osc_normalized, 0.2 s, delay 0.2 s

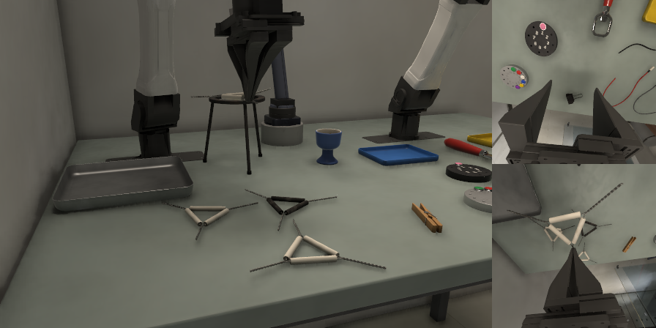R 333 -185 160, 12 1 -99, -3 100 1, 1. L 398 295 109, -6 0 -100, -1 100 1, 75. Camera 852 -345 223, -92 27 -29, 29 96 -1

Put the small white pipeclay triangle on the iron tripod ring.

[-0.276, 0.061, -0.005, -0.005, 0.009, 0.024, 1.00, 0.000, 0.000, 0.000, 0.000, 0.000, 0.000, -1.00]
